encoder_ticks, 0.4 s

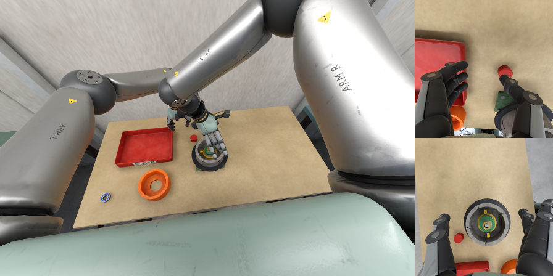R joints 119 -7 -131 101 -72 27 6, 464 -102 238, -2 -47 -88, -100 5 0, 126, tips 0 -76 145, 23 101 131, 0 74 147, -23 101 131. L joints 91 2 -122 53 -65 18 -125, 648 81 113, 0 2 -100, 0 -100 -2, 60, tips 0 39 145, 23 -38 146, 0 -38 147, -23 -38 146. Torso joints 845. Base. Head -7 56. Camera 127 -9 739, 55 -7 -83, -13 -99 0
3406,1972,563,3192,1223,2357,2117,126,0,-76,145,23,101,131,0,74,147,-23,101,131,3083,2075,655,2651,1313,2257,621,60,0,39,145,23,-38,146,0,-38,147,-23,-38,146,845,0,0,2048,1963,2686

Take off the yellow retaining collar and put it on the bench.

3374,1962,549,3180,1233,2330,2129,122,0,-70,145,23,103,129,0,68,147,-23,103,129,3082,2075,655,2650,1313,2258,620,60,0,40,145,23,-39,147,0,-38,147,-23,-38,146,845,0,0,2048,1962,2685
